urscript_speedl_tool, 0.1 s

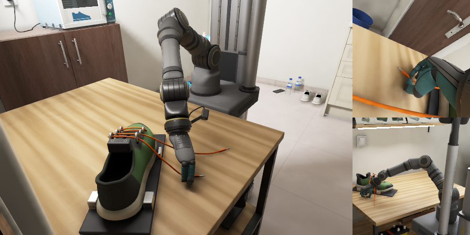R 12 395 404, 1 100 -8, 10 -8 -99, 1, tips 15 29 90, 15 49 91, 6 36 62. Base. Camera 1193, -2 48 87, 100 4 0

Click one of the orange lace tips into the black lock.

speedl(in_tool([0.000, 0.000, 0.000, 0.00, 0.00, 0.00]), a=5)
rq_move(255)
set_thumb([0.000, 0.000, 0.000])
set_index([0.002, -0.019, 0.001])
set_middle([0.000, 0.000, 0.000])
set_base([0.000, 0.000, 0.00])
